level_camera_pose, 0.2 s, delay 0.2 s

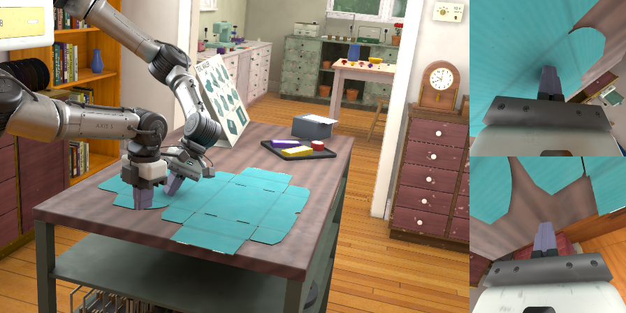R -165 461 1051, 1 100 0, 77 -1 -64, 0. L -126 495 1223, -41 88 -22, -79 -47 -40, 0. Base. Camera 1371, 3 31 95, 100 -8 0
R459615513501600500577499436000 L468624556459588478421453460000 B500500500

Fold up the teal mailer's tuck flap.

R433613525500600500590500456000 L467625556458588478422453460000
